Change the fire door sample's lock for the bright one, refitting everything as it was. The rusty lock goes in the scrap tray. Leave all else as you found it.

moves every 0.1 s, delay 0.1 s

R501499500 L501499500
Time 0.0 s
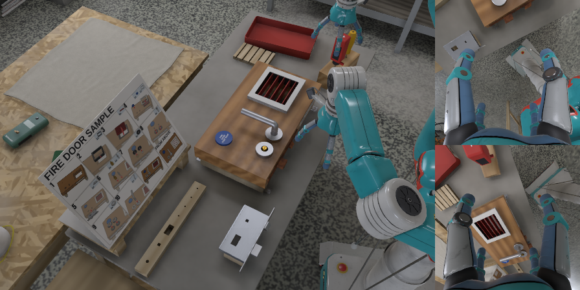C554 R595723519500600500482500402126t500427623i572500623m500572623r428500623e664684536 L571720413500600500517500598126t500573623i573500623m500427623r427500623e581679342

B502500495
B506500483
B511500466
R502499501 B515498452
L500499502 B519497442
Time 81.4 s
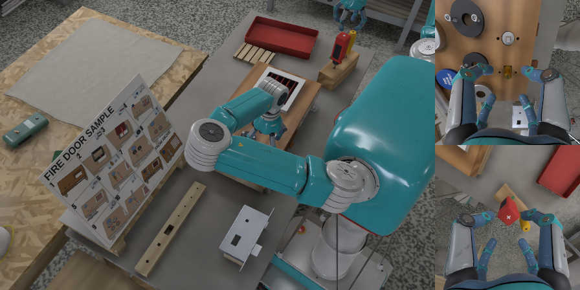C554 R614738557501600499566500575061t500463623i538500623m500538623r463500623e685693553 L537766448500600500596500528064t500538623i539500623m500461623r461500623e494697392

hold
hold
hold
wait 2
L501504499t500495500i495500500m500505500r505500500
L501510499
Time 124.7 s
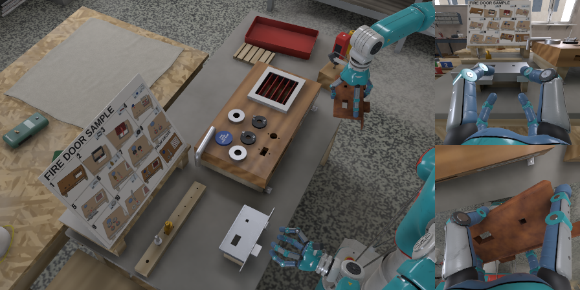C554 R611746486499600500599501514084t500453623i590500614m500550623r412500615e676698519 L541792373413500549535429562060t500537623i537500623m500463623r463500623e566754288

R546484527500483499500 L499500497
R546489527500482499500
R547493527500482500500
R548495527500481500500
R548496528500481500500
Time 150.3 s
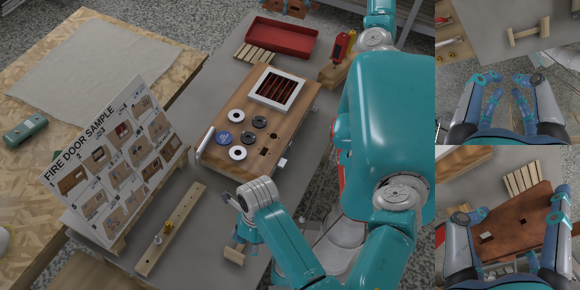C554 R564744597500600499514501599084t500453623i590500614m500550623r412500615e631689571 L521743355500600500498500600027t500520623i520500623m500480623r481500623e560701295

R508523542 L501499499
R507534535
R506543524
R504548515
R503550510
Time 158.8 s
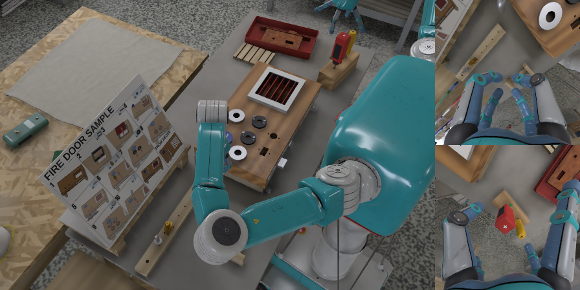C554 R608738558500600500561500579100t500443623i596500609m500557623r410500614e679694556 L498743409500600500548500588027t500520623i520500623m500480623r481500623e502701338

L489507491
L482513484
R499499499 L473519478
R497499500 L468524475
L466525473
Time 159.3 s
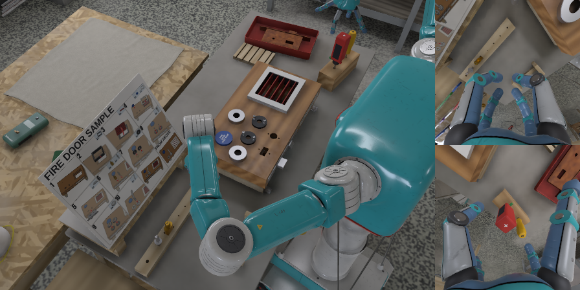C554 R608739558500600500562500579100t500443623i596500609m500557623r410500614e680694555 L486752401500600500549500587027t500520623i520500623m500480623r481500623e506702331

L466525472
L466525472
L465525473
R501499500 L465525474
R502499500 L467524476
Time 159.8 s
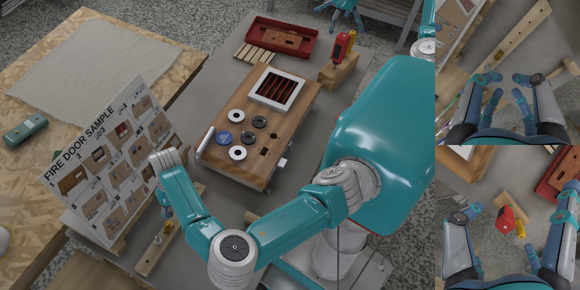C554 R607738558500600500561500579100t500443623i596500609m500557623r410500614e679694556 L466767386501600500548500588027t500520623i520500623m500480623r481500623e508706327

L471521478
R502499499 L478516484500501501500
L486510490
L494504495
hold
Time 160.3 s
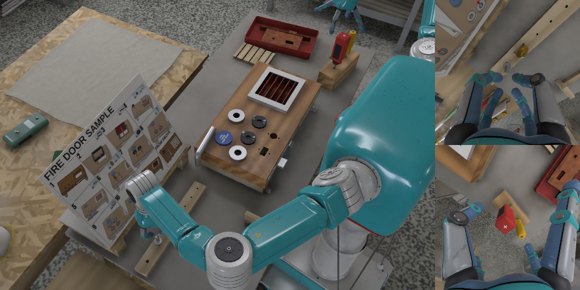C554 R608738558500600500561500579100t500443623i596500609m500557623r410500614e679694556 L455775378500600500549500587027t500520623i520500623m500480623r481500623e507710328

hold
hold
hold
hold
hold
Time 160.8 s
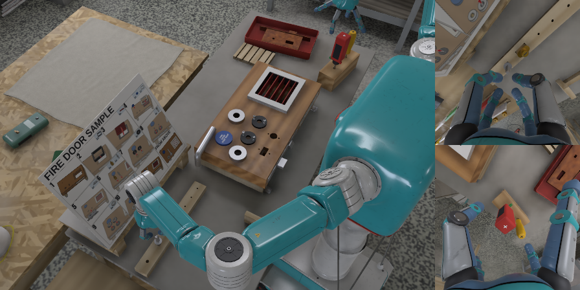C554 R608738558500600500561500579100t500443623i596500609m500557623r410500614e679694556 L455775378500600500549500587027t500520623i520500623m500480623r481500623e507710328

hold
hold
L500499500
hold
hold
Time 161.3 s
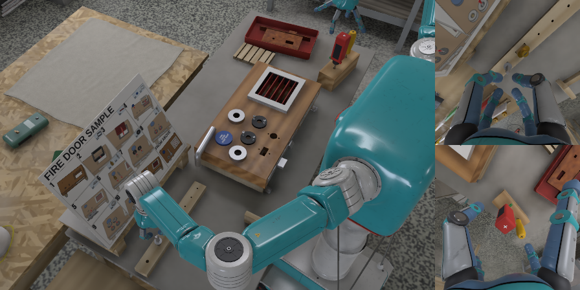C554 R608738558500600500561500579100t500443623i596500609m500557623r410500614e679694556 L455775378500600500549500587027t500520623i520500623m500480623r481500623e506710328

L500498500
hold
L501500500t500496500i497500500m500503500r503500500
L501507500t500495500i496500500m500504500r504500500
L501515499t500495500i496500500m500504500
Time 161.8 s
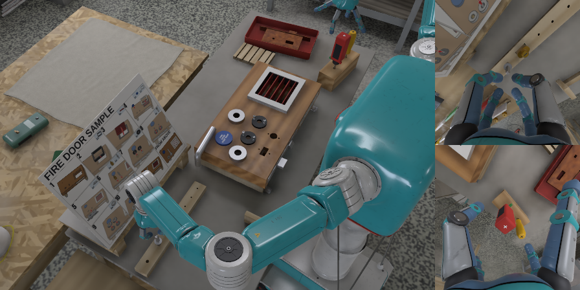C554 R608738558500600500561500579100t500443623i596500609m500557623r410500614e679694556 L455776379500600500549500587022t500517623i518500623m500482623r482500623e506710328

L501523499t500495500i496500500m500504500r504500500
L501527499500499500500t500495500i496500500m500504500r504500500
L501525499t500495500i496500500m500504500r504500500
L500519499t500495500i495500500m500505500r505500500
L500510500t500495500i495500500m500505500r505500500
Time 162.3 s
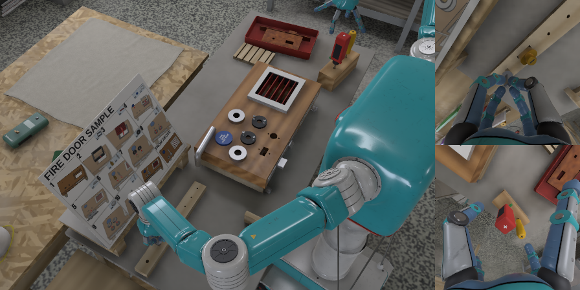C554 R608738558500600500561500579100t500443623i596500609m500557623r410500614e679694556 L455789378500600500548500588009t500510623i513500623m500487623r488500623e505716329

Lt500495500i495500500m500505500r505500500
Lt500498500i495500500m500501500r505500500
Lt500500499i495500500r501500500
Lt500495497i495500497m500507497r506500497
Lt500488493i486500491m500516491r515500491
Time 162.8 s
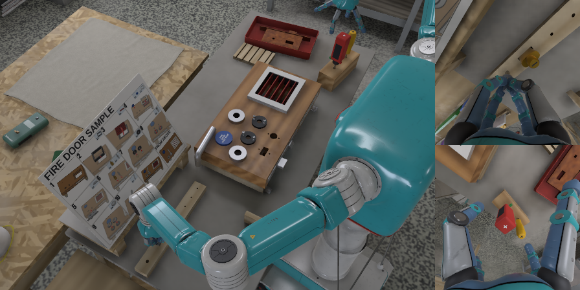C554 R608738558500600500561500579100t500443623i596500609m500557623r410500614e679694556 L455790378500600500548500588005t500507623i509500624m500489624r491500624e505716329

Lt500483489i479500484m500524484r523500484
Lt500485491i480500487m500522486r521500486
Li481500487
hold
hold
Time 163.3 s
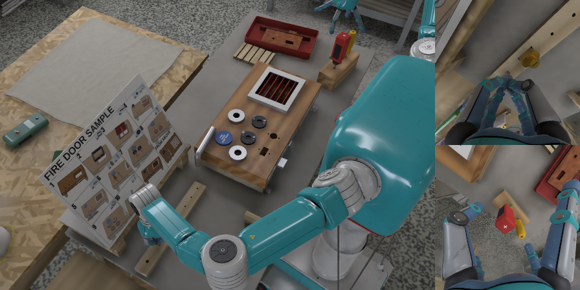C554 R608738558500600500561500579100t500443623i596500609m500557623r410500614e679694556 L455790378500600500548500588003t500506623i508500623m500490623r492500623e505716329

L501491500
L501484500
L501477500
L501472500e502484499
L501463500e503482498
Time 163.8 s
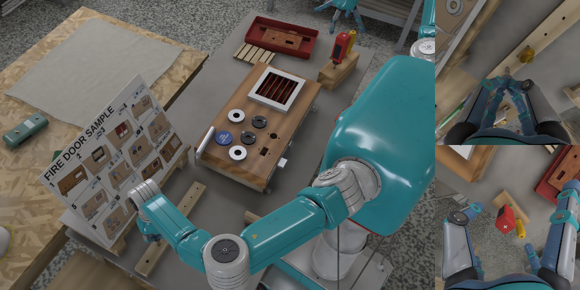C554 R608739558500600500561500579100t500443623i596500609m500557623r410500614e679694556 L456779378500600500548501588003t500506623i508500623m500490623r492500623e506711329

L504455504
L515457514
L526466524
L533476532
L537484536
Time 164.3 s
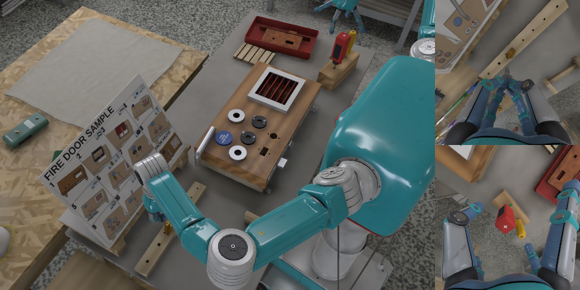C554 R608738558500600500561500579100t500443623i596500609m500557623r410500614e679694556 L465762388499600500548501588003t500506623i508500623m500490623r492500623e507705328

L539489537
L539489537
L539488537
L538488538
L538489538
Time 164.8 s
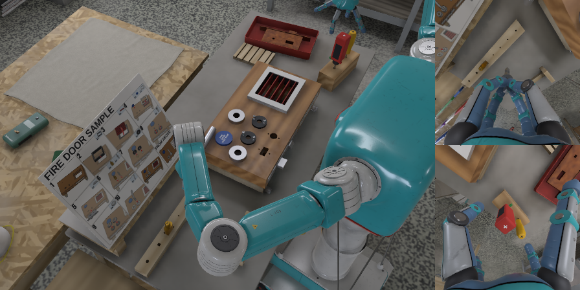C554 R608738558500600500561500579100t500443623i596500609m500557623r410500614e679694556 L487757408499600500548501588003t500506623i508500623m500490623r492500623e501707337

L539489537e484504533
L539490537e485501536
L539491537
L539493537
L539494538
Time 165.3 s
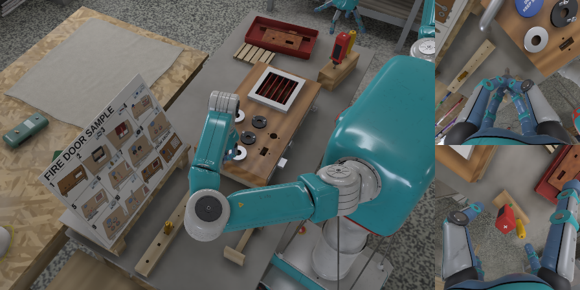C554 R608739558500600500561500579100t500443623i596500609m500557623r410500614e679694556 L508752429499600499548501588003t500506623i508500623m500490623r492500623e493709359

L540496537
L540497538
L540498538
L540498537
L539498537
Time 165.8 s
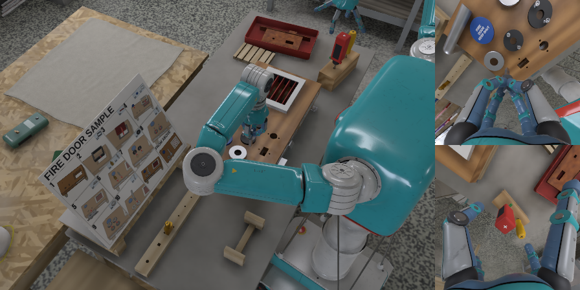C554 R608738558500600500561500579100t500443623i596500609m500557623r410500614e679694556 L532751451499600499548501588003t500506623i508500623m500490623r492500623e493710389

L538500537
L535506533m499521487r521500486
L528513526m499521487
L516516514501501500500m499521487
L506515504m499521487
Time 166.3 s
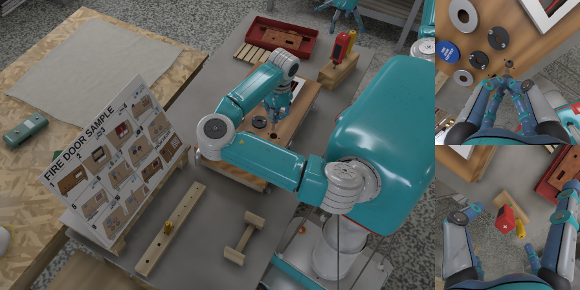C554 R608739558500600500561500579100t500443623i596500609m500557623r410500614e679694556 L546757465499600499549501587003t500506623i508500623m500490623r492500623e500712410

L501509499i480500486m499522485r522500484
Lm499522485
Lm499522485
Lm499522486r522500485
Lm499522486
Lm499522486
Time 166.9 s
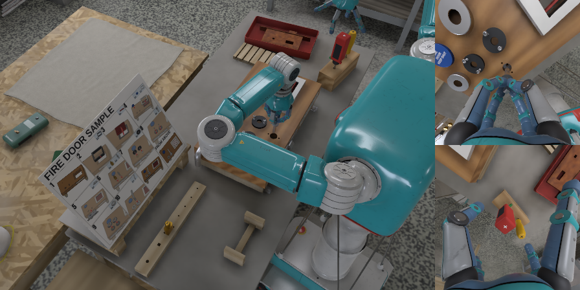C554 R608738558500600500561500579100t500443623i596500609m500557623r410500614e679694556 L546759465499600500549500587002t500506623i508500623m500490623r492500623e500714410

Lm498522486
Lm498522486
Lm498522486
Lm498522486
Lm498522486
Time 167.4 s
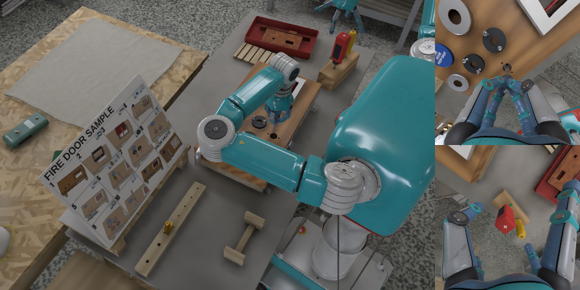C554 R608739558500600500561500579100t500443623i596500609m500557623r410500614e679694556 L546759465499600500549500587002t500506623i508500623m500490623r492500623e500714410

L501500499499500500500m498522486
L500502499m498522486
L500502499498500499500m498522486
L500502499m498522486
L501501500499500500500m498522486
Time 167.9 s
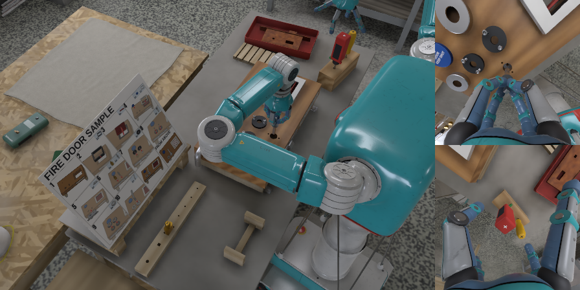C554 R608739558500600500561500579100t500443623i596500609m500557623r410500614e679694556 L546761464500600497549502587002t500506623i508500623m500490623r492500623e500715410

Lm498522486
L501500499m498522486
L500502499m498522486
L500504499m498522486
L501504500m498522486
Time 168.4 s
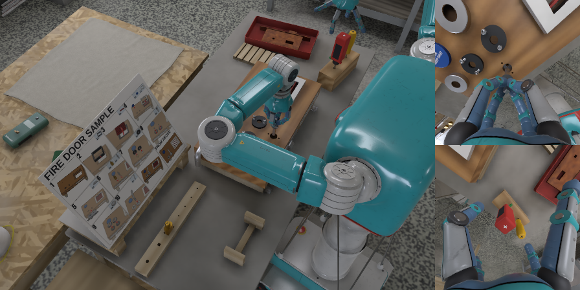C554 R608738558500600500561500579100t500443623i596500609m500557623r410500614e679694556 L546762464500600497549503587002t500506623i508500623m500490623r492500623e500715410

L501505500m498522486
L501506499m498522486
L501508499m498522486
L501510499m498522486
L500510500t499486492m498522486
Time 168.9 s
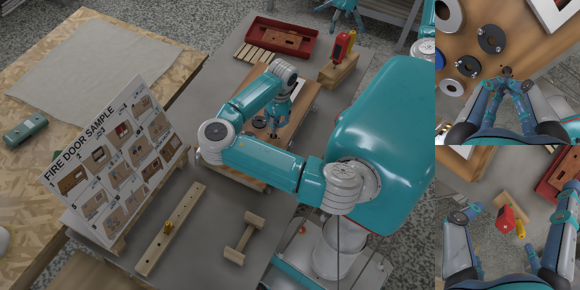C554 R608738558500600500561500579100t500443623i596500609m500557623r410500614e679694556 L546767464500600497549503587002t500506623i508500623m500490623r492500623e500718410

L500509500t499486492m498522486
L501509499t499486491m498522485
L501511499t499486491m498522486
L501511499t499486491m498522486
L500509500t499486491m498522485
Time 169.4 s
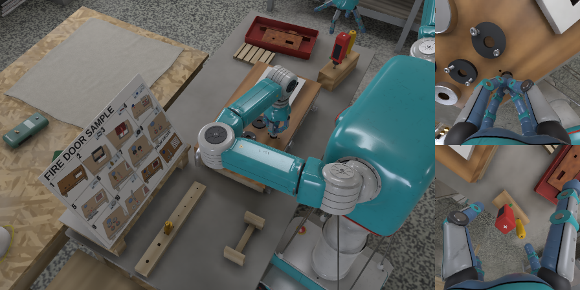C554 R608739558500600500561500579100t500443623i596500609m500557623r410500614e679694556 L546774464500600497549503587002t500506623i508500623m500490623r492500623e500722410

L500505500t499486491m498522485
Lt499486491m498522485
Lt499486491m498522485
Lt499486491m498522485
Lt499486491m498522485
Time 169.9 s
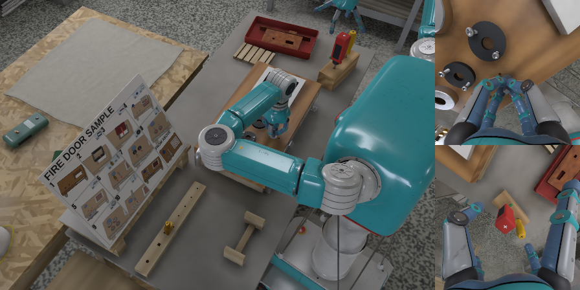C554 R608739558500600500561500579100t500443623i596500609m500557623r410500614e679694556 L546775465500600497549503587002t500506623i508500623m500490623r492500623e500723410

Lt499486491m498522485
Rr493500494 Lt499486491m498522485
Rt500498500i497500502m500503500r496500496 Lt499486491m498522486
Rt500492501i490500508m500508501r504500503 Lt499486491m498522486
Rt500488500i482500511m500513500r515500509 Lt499486491m498522485
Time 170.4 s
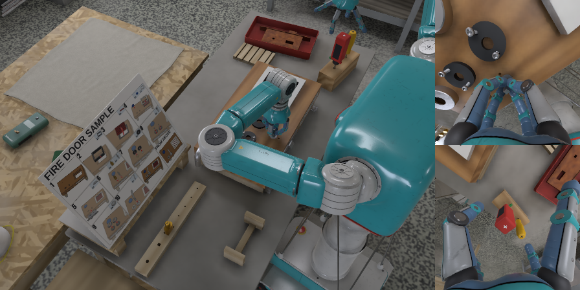C554 R608739558500600500561500579105t500440624i593500611m500559623r409500613e679694556 L546775465500600497549503587002t500506623i508500623m500490623r492500623e500723410

Rt500487500i480500512m500513500r518500510 Lt499486491m498522485
Rr514500506 Lt499486491m498522485
Ri492500504r506500502 Lt499486491m498522486
Rm500501500 Lt499486491m498522486
Lt499486491m498522486
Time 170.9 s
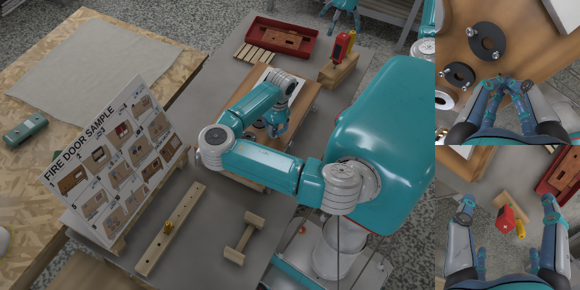C554 R608739558500600500561500579126t500427624i573500623m500573623r428500624e679694556 L546775465500600497549503587002t500506623i508500623m500490623r492500623e500723410

R502499500t500504500i495500500m500496500r503500500 Lt500490494i485500490m500517490r517500489
R507501499500502500500t500512500i487500500m500488500r512500500 Lt500497498i495500497m500506497r506500497
R512503498500503500500 Lt500501500i501500500m500499500r499500500
R515503498500504500500t500509499i489500499m500490499r510500499 Lt500503500i503500500m500498500r497500500
R514503498500503500500t500506499i489500499m500490499r509500499 Lt500503500i503500500m500497500r497500500
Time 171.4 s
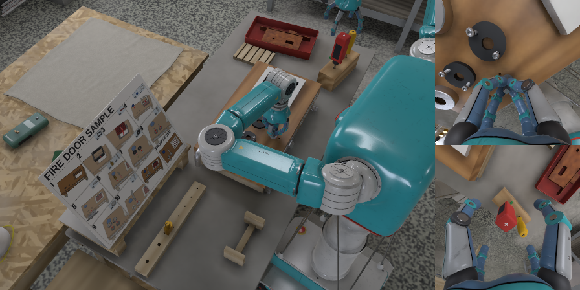C554 R613740557500600500565500576106t500440623i559500623m500559623r441500623e683693554 L546775465500600497549503587007t500508623i510500623m500488623r489500623e500723410

R509502498500502500500t500506500i488500500m500489500r510500500 Lt500504500i504500500m500496500r496500500
R503500499t500506500i487500500m500488500r511500500 L501498499t500512500i511500500m500488500r489500500
Rt500506500i494500500m500489500r511500500 L501491499t500514500i512500500r488500500
Rt500507500i495500500m500495500r504500500 L500483499
Rt500508500i497500500m500496500r505500500 L498473497m500496500
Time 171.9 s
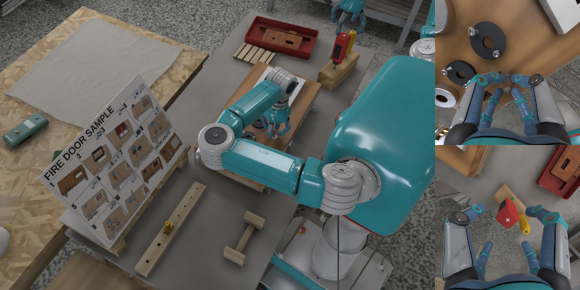C554 R614741557500600500566500575082t500450623i546500623m500546623r453500623e686693553 L546770464500600497549502587033t500523623i522500623m500477623r478500623e500721410

Rt500502500i498500500m500499500r501500500 L493466493
Rt500506500i484500498m500484498r516500498 L482472482
Rt500500499i499500500m500499500r502500500 L472483471
Rt500504500 L466492465
L463497463
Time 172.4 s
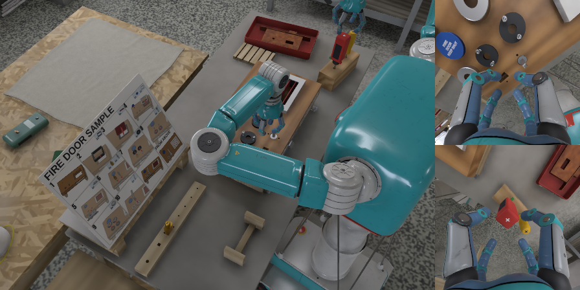C554 R614741557500600500566500575073t500455623i542500623m500542623r458500623e685693553 L532760451500600497549502587034t500524623i523500623m500476623r476500623e494714395

L463499463
L463499463
L462500463500501500500
L462501463500503500500
L463504463500505500500
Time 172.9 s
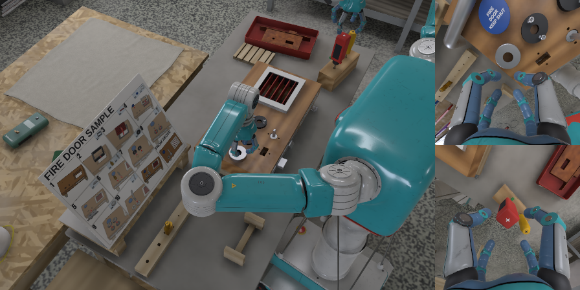C554 R614741557500600500566500575074t500456623i544500623m500544623r457500623e685693553 L513760433501600498551502586034t500524623i523500623m500476623r476500623e492713366

L463506464500508500500e509495455
L462509465500511500500e511495460
L462512466500514501500e512496464
L463514468500517501500e512497468
L464515469501518500500
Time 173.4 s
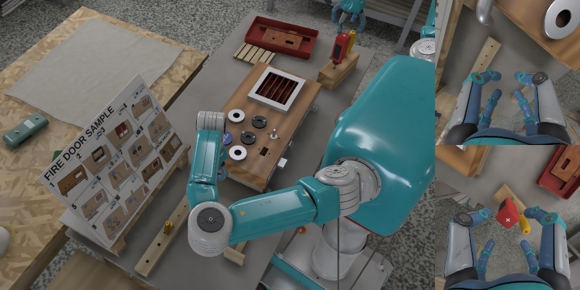C554 R614741557500600500566500575074t500456623i544500623m500544623r457500623e685693553 L492767415500600498569502573034t500524623i523500623m500476623r476500623e498711344

L465516470501518500500
L465516470500519500500
L465516470500519500500
L466516471501518500500
L468514472501517500500
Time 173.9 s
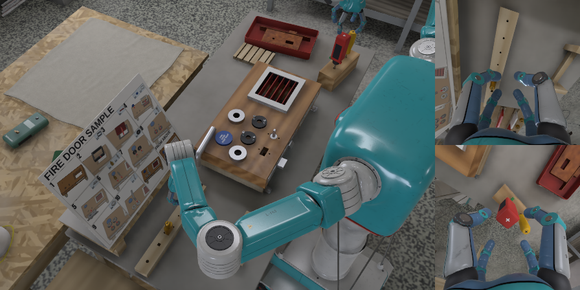C554 R614741557500600500566500575074t500456623i544500623m500544623r457500623e685693553 L472776399500600499589500546034t500524623i523500623m500476623r476500623e502712334

L471513475501516500500
L478509481500512500500
L486505488500508501500
L494502494500504501500
hold
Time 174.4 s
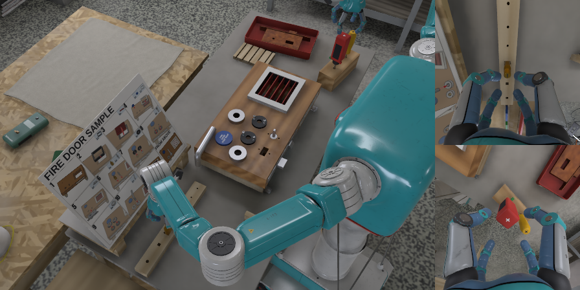C554 R614741557500600500566500575074t500456623i544500623m500544623r457500623e685693553 L462781390500600500596500528034t500524623i523500623m500476623r476500623e503713332

hold
hold
hold
hold
hold
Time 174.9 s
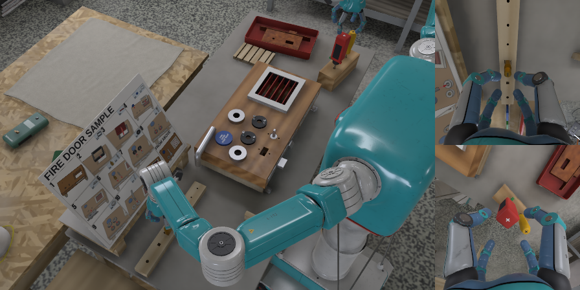C554 R614741557500600500566500575074t500456623i544500623m500544623r457500623e685693553 L462781390500600500596500528034t500524623i523500623m500476623r476500623e503713332

L500505500t500494500i496500500m500505500r505500500
L500511500
L501518500t500494500i496500500m500505500r505500500
L501522500500501500500t500494500i495500500m500506500r505500500
L501519499t500494500i495500500m500505500r505500500
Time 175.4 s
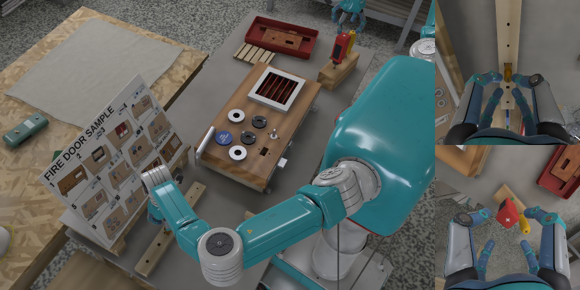C554 R614741557500600500566500575074t500456623i544500623m500544623r457500623e685693553 L462789390500600500596500527022t500517623i519500623m500482623r481500623e503716333

L501513499t500494500i495500500m500506500r505500500
L501507500t500494500i495500500m500506500r505500500
Lt500498500i495500500m500506500r505500500
Lt500500499i495500500m500501499r506500500
Lt500497498i499500499m500504498r502500499
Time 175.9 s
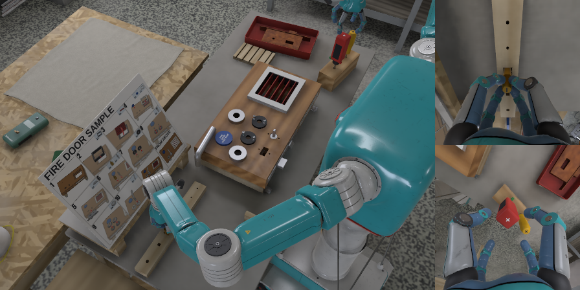C554 R614741557500600500566500575074t500456623i544500623m500544623r457500623e685693553 L462792390500600500596500527014t500513624i514500624m500486624r487500624e502718334

Lt500490495i490500494m500512493r510500494
Lt500484492i481500489m500521488r519500488
Lt500481489i476500484m500526483r524500484
Li477500485
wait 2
L500491500
L500484500
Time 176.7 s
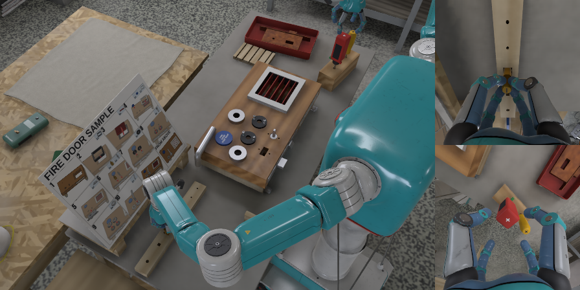C554 R614741557500600500566500575074t500456623i544500623m500544623r457500623e685693553 L462791390500600500596500527010t500511623i512500622m500487623r489500623e502718334

L500478500
L501473500
L501464500
L503457502
L513457510
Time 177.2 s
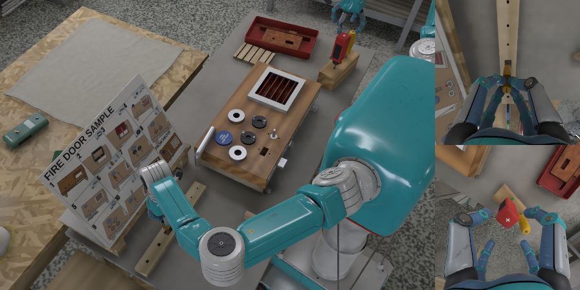C554 R614741557500600500566500575074t500456623i544500623m500544623r457500623e685693553 L463773391499600500596501527010t500511623i512500622m500487623r489500623e504711332

L523462519
L532472526e497489507
L538481530
L540486532
L540487532
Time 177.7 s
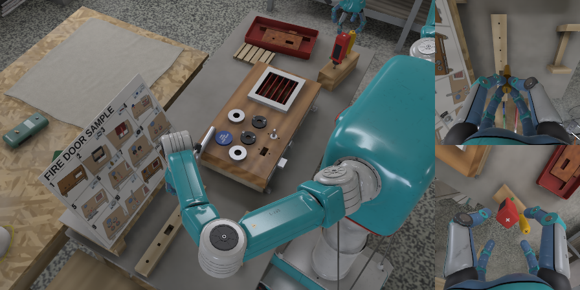C554 R614741557500600500566500575074t500456623i544500623m500544623r457500623e685693553 L480762405499600500596501527010t500511623i512500622m500487623r489500623e502707336

L540486532
L540486533
L540488533
L541489532
L541490531
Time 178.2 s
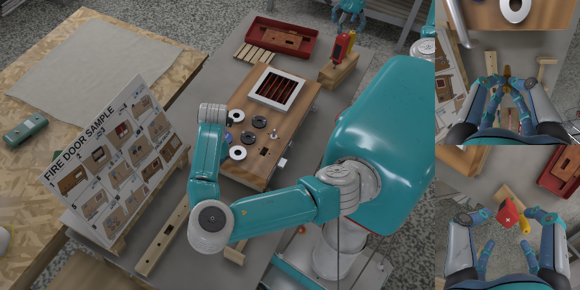C554 R614741557500600500566500575074t500456623i544500623m500544623r457500623e685693553 L502756422499600500596501527010t500511623i512500622m500487623r489500623e495709351

L542492531e490500542
L542495531e492499545
L542496532
L543496531
L542498530
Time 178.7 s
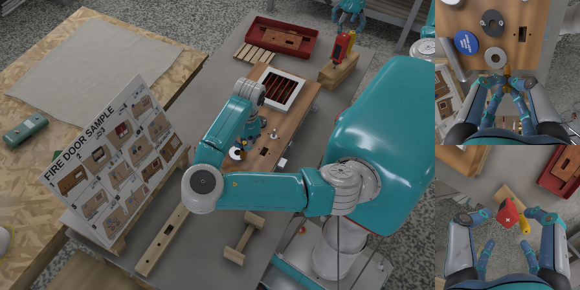C554 R614741557500600500566500575074t500456623i544500623m500544623r457500623e685693553 L527754441499600499596501527010t500511623i512500622m500487623r489500623e492709376

L537506526
L529513520
L516516510
L506515503
L501508499
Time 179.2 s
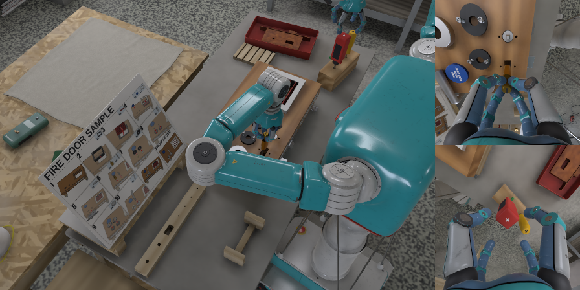C554 R614741557500600500566500575074t500456623i544500623m500544623r457500623e685693553 L537762448499600499596501527010t500511623i512500622m500487623r489500623e493714392

L500501499
hold
hold
hold
hold
